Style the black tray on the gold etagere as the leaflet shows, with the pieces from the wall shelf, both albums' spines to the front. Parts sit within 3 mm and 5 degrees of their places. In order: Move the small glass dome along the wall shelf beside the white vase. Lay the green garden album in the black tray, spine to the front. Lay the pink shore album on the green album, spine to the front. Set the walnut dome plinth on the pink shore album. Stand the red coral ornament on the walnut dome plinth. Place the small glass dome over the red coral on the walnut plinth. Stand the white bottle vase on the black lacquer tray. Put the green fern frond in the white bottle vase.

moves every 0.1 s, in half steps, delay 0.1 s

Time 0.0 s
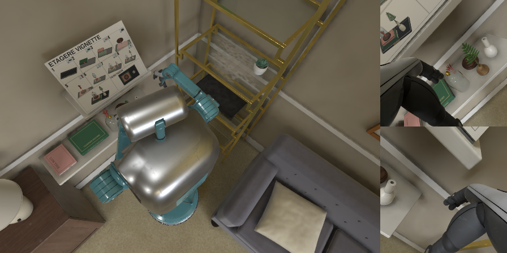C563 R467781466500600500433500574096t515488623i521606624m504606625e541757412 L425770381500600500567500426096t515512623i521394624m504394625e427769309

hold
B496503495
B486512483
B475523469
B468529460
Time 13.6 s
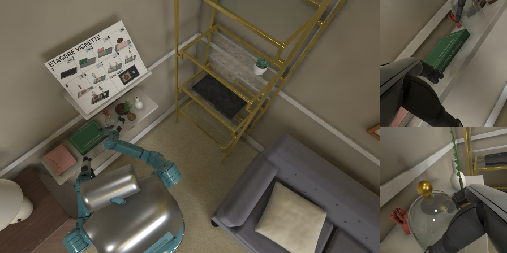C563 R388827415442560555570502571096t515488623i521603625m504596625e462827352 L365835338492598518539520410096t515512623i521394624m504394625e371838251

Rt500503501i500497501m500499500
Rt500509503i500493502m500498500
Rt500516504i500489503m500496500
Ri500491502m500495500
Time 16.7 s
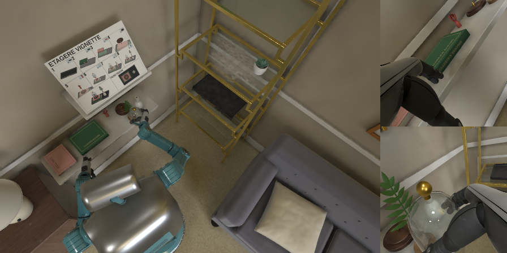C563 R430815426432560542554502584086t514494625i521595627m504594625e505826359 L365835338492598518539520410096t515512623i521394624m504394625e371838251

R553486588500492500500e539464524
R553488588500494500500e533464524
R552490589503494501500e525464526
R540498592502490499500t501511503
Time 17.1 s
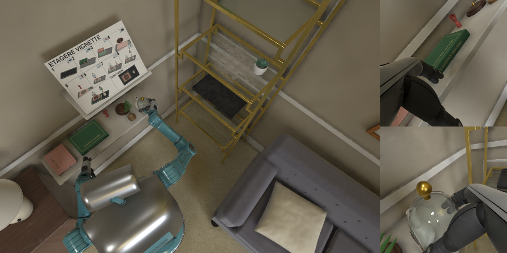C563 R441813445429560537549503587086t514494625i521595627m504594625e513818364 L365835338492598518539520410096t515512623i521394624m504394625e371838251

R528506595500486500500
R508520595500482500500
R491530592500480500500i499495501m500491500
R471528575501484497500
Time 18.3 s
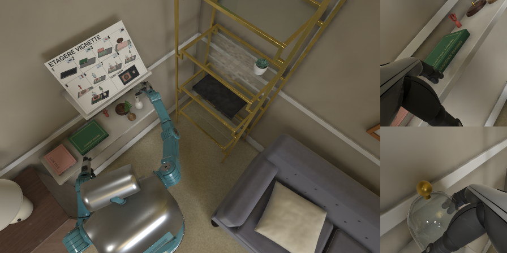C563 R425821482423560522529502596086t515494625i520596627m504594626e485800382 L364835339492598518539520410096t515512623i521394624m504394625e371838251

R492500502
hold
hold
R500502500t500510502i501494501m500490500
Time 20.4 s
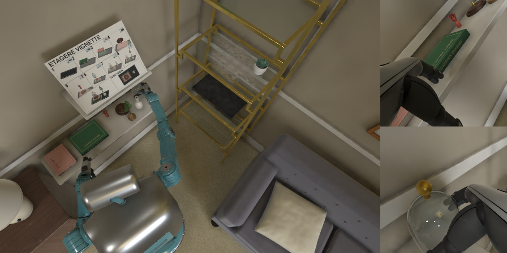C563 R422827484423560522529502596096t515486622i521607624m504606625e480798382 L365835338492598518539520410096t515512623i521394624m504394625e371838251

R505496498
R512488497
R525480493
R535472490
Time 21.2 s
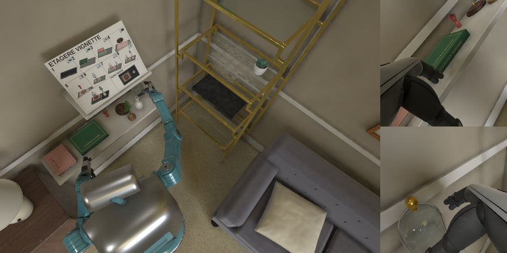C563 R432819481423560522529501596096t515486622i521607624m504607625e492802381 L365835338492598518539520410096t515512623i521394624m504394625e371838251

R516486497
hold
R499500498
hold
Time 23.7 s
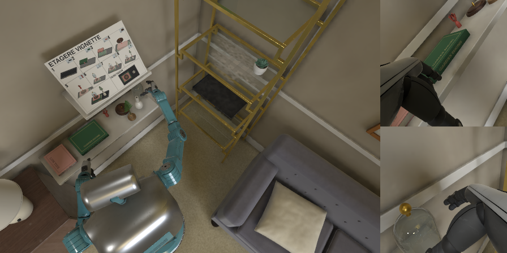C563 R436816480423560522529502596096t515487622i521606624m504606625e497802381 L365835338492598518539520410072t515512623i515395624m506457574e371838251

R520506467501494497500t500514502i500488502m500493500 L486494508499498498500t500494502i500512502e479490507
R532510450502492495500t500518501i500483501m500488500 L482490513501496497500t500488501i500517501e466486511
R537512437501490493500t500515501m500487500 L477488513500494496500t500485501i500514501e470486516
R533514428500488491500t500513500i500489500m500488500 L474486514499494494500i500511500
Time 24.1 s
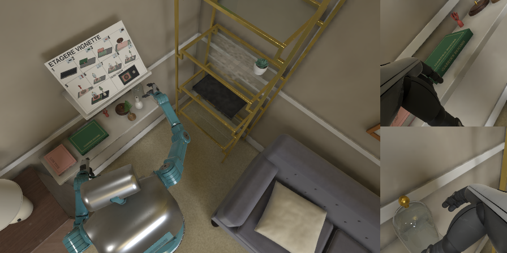C563 R440817473424561520526500597082t515500624i521594626m504599625e505805377 L362834340493598518540520411060t515506625i515407626m506457574e367836253

R523512421501486488500i500488500m500488500 L473484517498494496500t500490500i500511500
R500512414502484486500t500507500i500494500m500488500 L473486517498494496500t500489500i500504500
R479510411503482483500t500505500i500495500m500495500 L473486517500492496500t500489500i500505500
R462510407502480481500i500497500m500495500 L473488517500492496500i501510499m500500499e477484517
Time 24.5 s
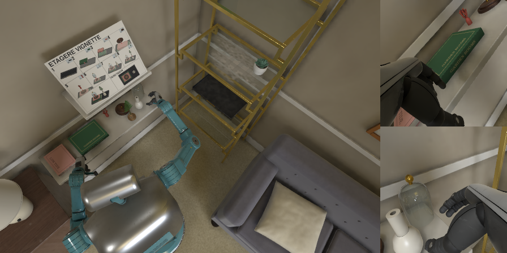C563 R444820457428567515517497599054t515512624i521580625m504583625e519808370 L356831343495598517545517412038t515491625i515420626m506457574e364834258

R454510404502478479500t500503500i500496500m500499500 L472486515500494496500t500501500i500502500m500499500e465478514
R451512403501478478500t501516498i500489499m500494499 L472486515498494496500t500499500i500499500m500499500e472480515
R452510405503478479500t500502500i500498500m500499500 L472486515498492496500m500500501e484484518
R452510405503478479500t500497500i500503500m500499500 L474486516500492496500
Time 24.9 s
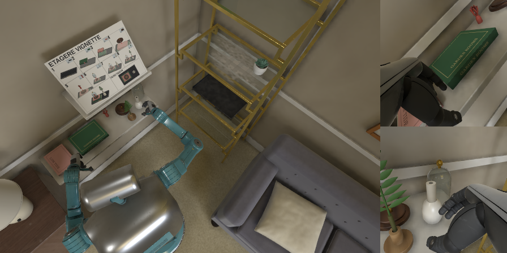C563 R436823436437578506502493600043t515519624i521575625m504579625e523809367 L351828347498599516550515415032t515486625i515423625m506456574e359830262

R450510404502478479500 L474486516500494496500
R450510404502480479500 L473486517500494496500
R451510408503480479500 L473486517500494496500
R448508416502478479500 L473488517500494496500
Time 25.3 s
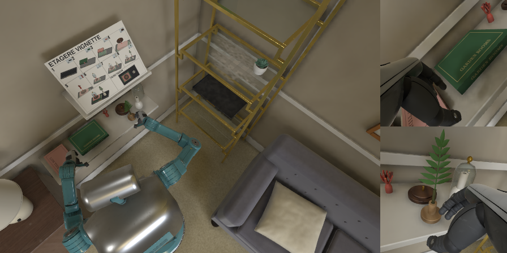C563 R426825416449586500486492599046t515517624i521577625m504578625e519811368 L345825350500599516555513417030t515485625i515423625m506456575e357827266

R443506429502478481500 L473492519498494496500e479480516
R435506459501478484500 L473496523498492496500e473476512
R427502489502480486500 L474500525500492496500e480478514
R420500512501480488500 L475504527499492494500
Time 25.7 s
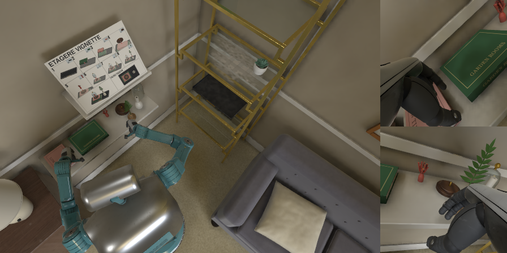C563 R414827401462592495469493595046t515517624i521578625m504578625e507814371 L339823354503599515559510420030t515485625i515422625m506456575e353823270

R417498525501480488500 L476506529499492494500
R415498530502480490500 L475506531500490496500e490480518
R415498530502480490500 L477506531500490496500e482476513
R415498530502480490500 L476508529500492496500e485478516
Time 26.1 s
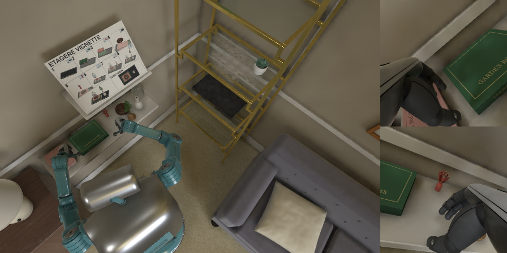C563 R397827405472596491455495589046t515517624i521578625m504578625e488811375 L334825361506599514564507424030t515485625i515422625m506456575e351819274

R415498530502480490500 L476508529499492494500e494482520
R417498529503480492500 L476506529499492494500e491478519
R422498527503482492500 L478506528500492496500e487472515
R436500523501486493500 L480506523500494496500e490478511
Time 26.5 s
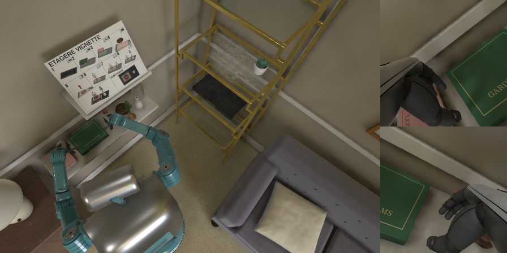C563 R379827411481598489442498581046t515517624i521578625m504578625e469804377 L329826367510599514569503428030t515485625i515422625m506456575e349814278

R451500518500490496500 L485504516501496497500
R474500510502494499500 L493502510
R491500504 L499500503500498500500
hold
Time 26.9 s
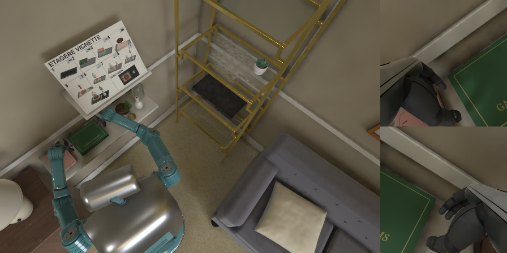C563 R369827415487598488435501576046t515517624i521578625m504578625e457796376 L326827371511598514572502430030t515485625i515422625m506456575e348811281

L500500500
hold
hold
R501500502
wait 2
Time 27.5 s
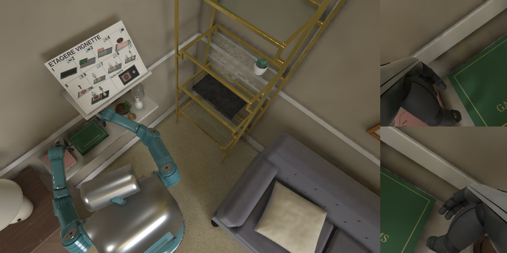C563 R369827415486598488435500576046t515517624i521578625m504578625e457797376 L326827371511598514572502431030t515485625i515422625m506456575e348811281

hold
R500512500498500501500 L502512499502500499500
R501526497 L502526499
R500540496498500501500 L502538499
R498544495498500501500 L504544500502500499500
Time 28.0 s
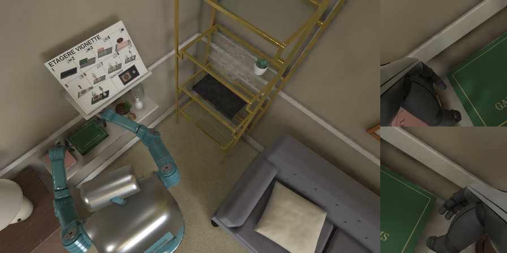C563 R369830415486598488435500576046t515517624i521578625m504578625e458798375 L327830370512598515572502431030t515485625i515422625m506456575e348812280

R495540494 L506540504
R491528491 L508528507
R491516489 L511514510e502498504
R490506487 L512506512e495492504
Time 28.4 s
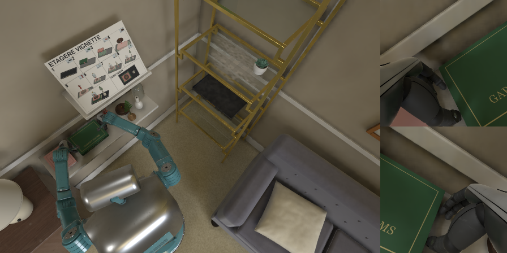C563 R368838413485598487435501576046t515517624i521578625m504578625e457801374 L328837371512598515572502431030t515485625i515422625m506456575e350815278

R488500488 L513500514e494490507
R487500486 L516500515e497492508
R486496484t503498501 L516498515t503499500
R486492484t505498501 L516492515t505499500
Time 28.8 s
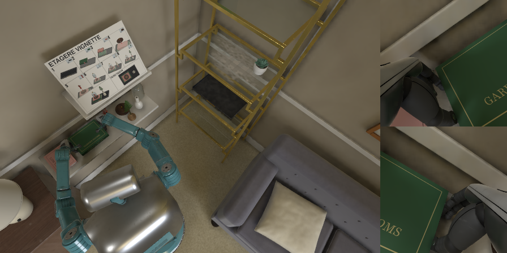C563 R367838412486598487436501577046t512517624i520578625m504578625e456801373 L329838372511598515573502432030t512485624i513423625m506456575e349813279

R485482487t506498501 L516482515t506499500
R486470484t507498501 L517470512i503500500
R493458479t508498501i503499501 L520460506t508500500
R501458473500498504500t509497501 L527458501504506498500t509500500i504501500
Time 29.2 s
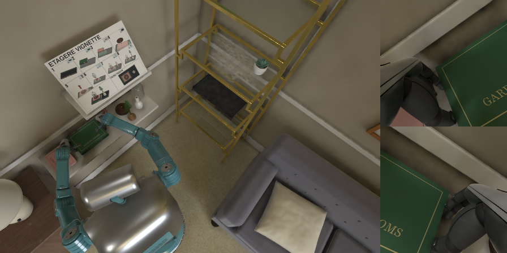C563 R367836412487598487436501577046t511517624i518578625m504578625e456800373 L329836373511598514573502432030t511483624i513421625m506456575e349812280

R515464465498500505500t510497500e527506512 L539462493503508497500t510501500
R529470454497502503500t510497500i504499500 L551468486501510497500i504502501
R541472446499504503500t511497500 L560474481502512499500t511501501
R544474442499504503500t512498500 L563476478504512498500i504502501
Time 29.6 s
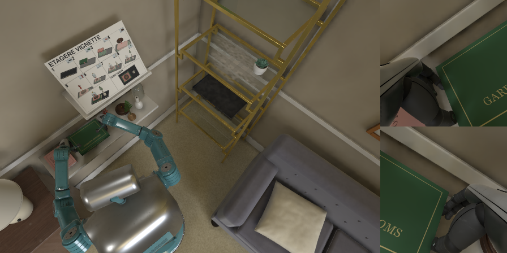C563 R372830408486598488438501579046t511516624i519577626m504578625e462802376 L333830370512598514571501430030t512483624i514421625m506456575e348813279

R546476442497504503500i504500500 L563476475503512497500t512501500
R545476440497504503500t512498500i505500500 L565476474501512497500t512500500i504502500
R545476440497504503500t513498501 L566478476501512497500t512500500
R545476440497504503500i505500500 L566478476501514497500t512500500
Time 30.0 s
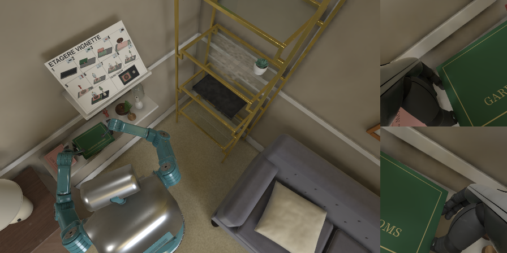C563 R384826399485598490443500582047t512516624i520577626m504578625e473807376 L343826363512598514567502426030t513484624i515422626m506456575e348816275

R541480441496508502500t513498500 L561480483501516497500t513500500i504502500
R536482444497512503500t513498500 L551482492501520497500
R524486452497512503500t514498500 L538486500503522497500
R510488460497512503500e497502497 L527490510503522497500t514499500
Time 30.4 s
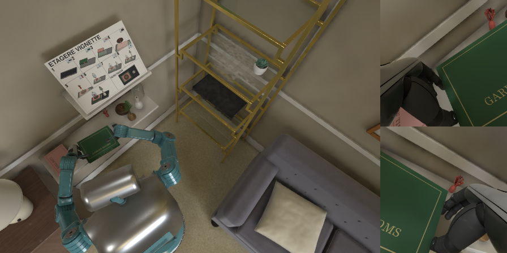C563 R396823390484598491450500587047t513516624i521578626m504578625e481810376 L351823357513598512561502421030t513485624i515422625m506456575e348818273

R496492473499508503500t514498500
R489492481t515498500
Lt514499500
hold
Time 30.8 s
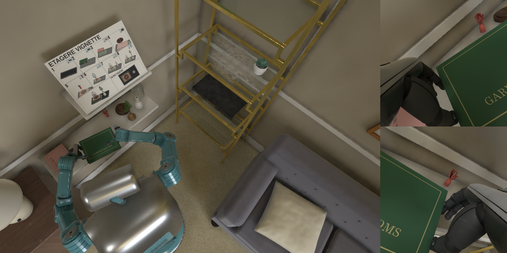C563 R399822387484598492458500591047t513516624i521578626m504578625e482810376 L352822357514598511555502416030t514485624i515422625m506456575e348817273

Rt516497500 Lt515499500
B500499499
R485494487498496505500 B500499496
R485494487 Lt516499500 B500499493
Rt517498499 B499499491
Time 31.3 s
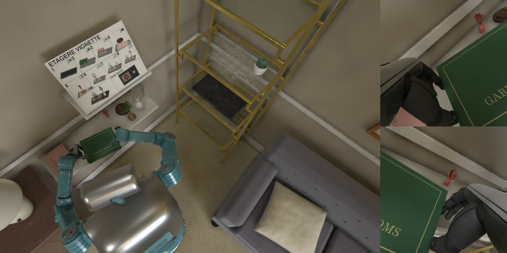C563 R400822388484598492458501591047t514516624i521578625m504578625e483810376 L353822358515598511554502416030t514484624i515422625m506456575e348817273

Ri504500499 Lt516498500 B499498489
B499498487
Rt517498500 B499498485
Rt517498500i503499500 Lt517498500 B499498484
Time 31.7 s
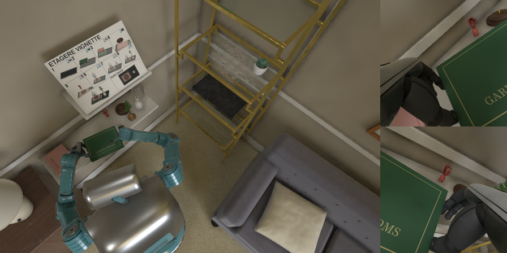C563 R406822390484598492461501592047t514516624i522578625m504578625e487810375 L357822362515598511551501414030t514484625i515422625m506456575e349817277

B499498484
Rt518498500i503499501 Lt517498499 B499498484
B499498484
L523494507503504497500 B499498485
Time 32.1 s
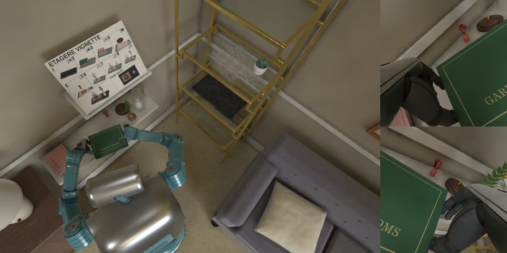C563 R413822392483598493465501594047t514516624i522578625m504578625e494810374 L363822367515598510547502411030t514484625i515422625m506456575e351817282

Ri502500500 Lt518498499 B499498487
B500498488
B500498490
Rt519498499 Li503502501 B500499492
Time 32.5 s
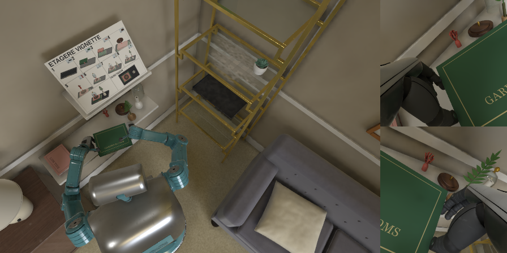C563 R420822394483598494469501595047t514516624i521577625m504578625e500810372 L369822371516598509542502409030t514484624i515422625m506456575e353817287

B499499495
Lt518498499
L522494505i502502500 B500500496
Rt520499500 Lt519498499 B500499488
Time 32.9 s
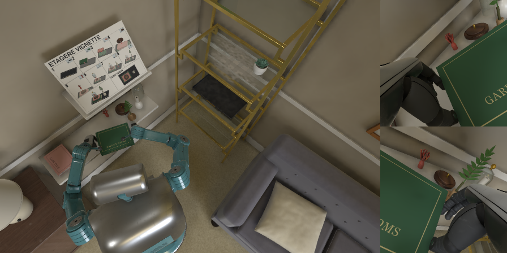C563 R423822395483598494470501596047t514515624i521577625m504578625e503810372 L371822372516598509541502409030t514484624i515422626m506456575e354817289

B499497477
Rt519499500 B498495467
B497493457
B496492448
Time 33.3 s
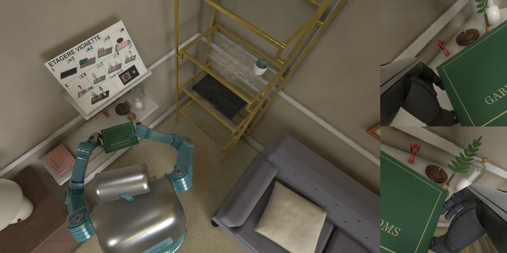C563 R433822397483598495476501597047t514516625i521577625m504578625e511810369 L380822378517598508535502406030t514485624i515422626m506456575e358817296

Rt519499499 Li503502500 B496492440
B495491434
Lt519497499 B495490430
B495490426
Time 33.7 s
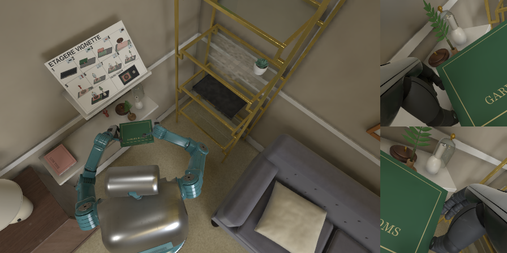C563 R462822400482598498494501600047t514516624i521578625m504578625e534810358 L407822391518598505517502401030t514485624i515423626m506456575e370817314

Ri502501501 Li503501499 B495489423
B494489422
B494489423
Rt518499500 Li502502500 B495490426
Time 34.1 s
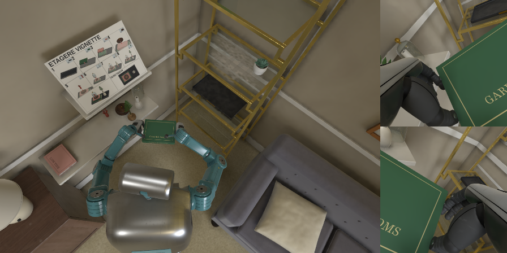C563 R501822396482598503518501598047t514516624i521578626m504578625e561810338 L445822400518598500494501400030t515484624i515422625m506456575e391817333

Ri502500500 B495491430
Li502502501 B495491435
Ri502500499 L520494491 B496492441
Lt518497500 B497493449
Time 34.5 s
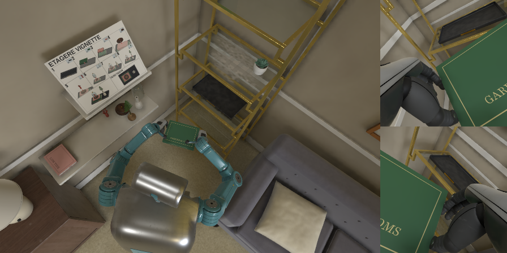C563 R534822384483598507539501592047t514516625i521578626m504578625e580810314 L480822399518598496472501404030t515484624i515422625m506456575e414817347

Ri503500499 B498494458
B498495467
B498497477
B499498488
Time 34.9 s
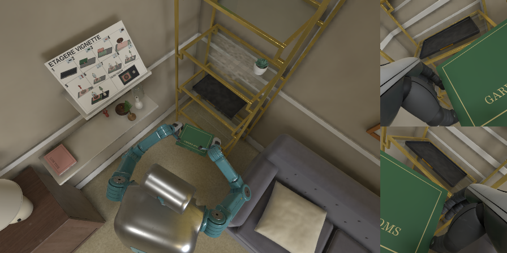C563 R554822373484598509551501586047t514516625i521578625m504578625e590810297 L503822396517598494459501409030t514484625i515422625m506456575e429817352

B503501495
Rt517498499 B512507495
Ri502499501 Lt517497499i502503500 B523514489
B534520482
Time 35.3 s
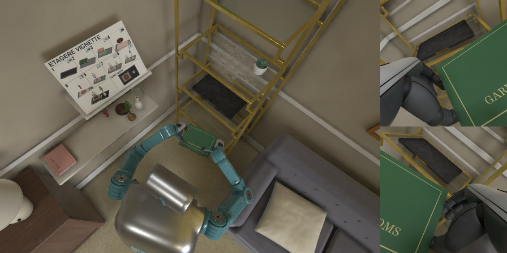C563 R557822372484598509553501585047t514516624i521578625m504578625e591810296 L506822396517598494457502410030t514484625i515422625m506456575e432817356

B544524477
Lt517497499 B550527474
B552529472
Li503503500 B552529472
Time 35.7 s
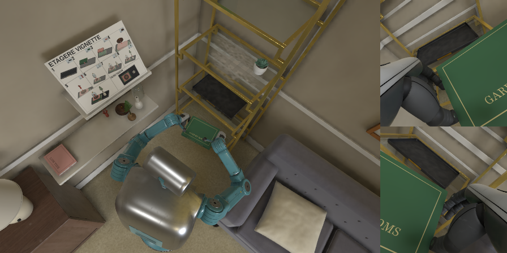C563 R561822387485598510559500581047t514516624i521577626m504578625e590810309 L513822415517598492451501413030t514484625i515422625m506456575e436817379

Lt517497499 B548527475
Rt517499500 B541523478
B532518483
B522513488
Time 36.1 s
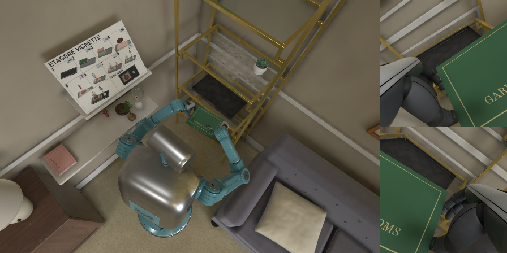C563 R568823405486598511565501576047t514516624i521577626m504578625e591810324 L521822437516598491444501417030t514484624i515422625m506456575e442817406

B510506495
hold
Lt516497499
B500500499
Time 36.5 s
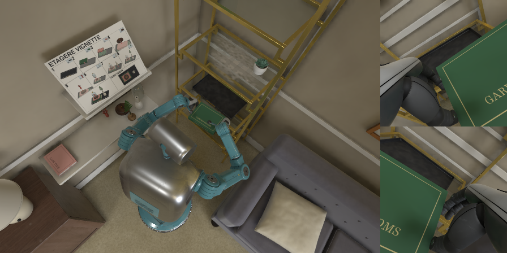C563 R570822410486598511567501575047t514516624i521578626m504578625e591810329 L524822442516598490442501418030t514484624i515422625m506456575e444817414

Ri503500499 B502501499
B503502499
Rt516499500 Li503502500 B504502498
B504502498
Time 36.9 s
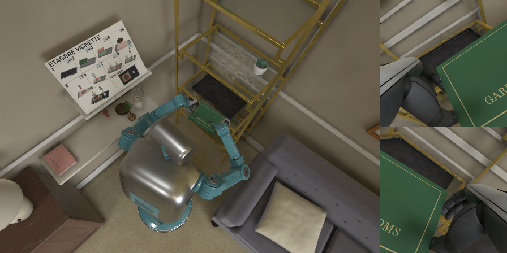C563 R570822410486598511567501574047t514516624i521578625m504578625e591810329 L525822442516598491442501418030t514484624i515422625m506456575e444817414

Lt516496499 B504503498
B504503498
B505503497
Ri503499501 B505503497
